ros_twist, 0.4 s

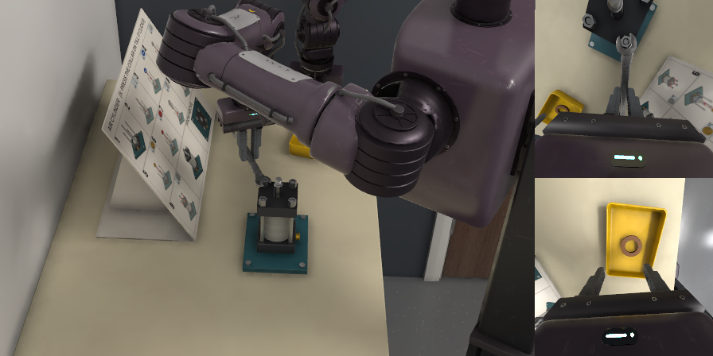R 448 -284 934, 0 0 -100, -91 -43 0, 70. L 454 -45 993, 0 0 -100, 64 77 0, 13. Base. Camera -227 1002 1995, 40 -65 -65, -85 -53 2

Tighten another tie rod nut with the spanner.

right_twist: {linear: {x: 0.000, y: 0.000, z: 0.000}, angular: {x: 0.00, y: 0.00, z: 0.00}}
right_gripper: {position: 0.070}
left_twist: {linear: {x: -0.040, y: -0.039, z: 0.000}, angular: {x: -0.02, y: 0.00, z: -0.68}}
left_gripper: {position: 0.000}
cmd_vel: {linear: {x: 0.000, y: 0.000}, angular: {z: 0.000}}
